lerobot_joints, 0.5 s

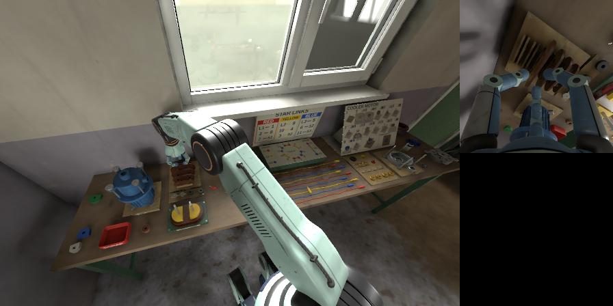R joints -17 47 56 -7 60 -149, 630 179 831, 11 -2 -99, -97 21 -11, 29, tips 0 -23 146, 20 11 147, -19 11 147. Torso joints 175. Base. Head -26 46. Camera 52 175 1427, 63 -30 -72, -44 -90 0
{"j1.pos": -16.6, "j2.pos": 47.3, "j3.pos": 56.5, "j4.pos": -6.8, "j5.pos": 60.4, "j6.pos": -148.8, "grip.pos": 20, "thumb_x.pos": 0.0, "thumb_y.pos": -22.8, "thumb_z.pos": 146.5, "index_x.pos": 19.5, "index_y.pos": 11.2, "index_z.pos": 146.8, "middle_x.pos": -19.3, "middle_y.pos": 11.2, "middle_z.pos": 146.9, "t1.pos": 175.5, "forward.pos": 0.0, "left.pos": 0.0, "turn_left.pos": 0.0, "pan.pos": -25.8, "tilt.pos": 45.8}

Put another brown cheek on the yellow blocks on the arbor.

{"j1.pos": -16.7, "j2.pos": 47.6, "j3.pos": 56.7, "j4.pos": -7.0, "j5.pos": 59.7, "j6.pos": -148.5, "grip.pos": 21, "thumb_x.pos": 0.0, "thumb_y.pos": -23.3, "thumb_z.pos": 146.8, "index_x.pos": 20.0, "index_y.pos": 11.7, "index_z.pos": 147.1, "middle_x.pos": -19.6, "middle_y.pos": 11.5, "middle_z.pos": 147.0, "t1.pos": 175.5, "forward.pos": 0.0, "left.pos": 0.0, "turn_left.pos": 0.0, "pan.pos": -25.8, "tilt.pos": 45.8}
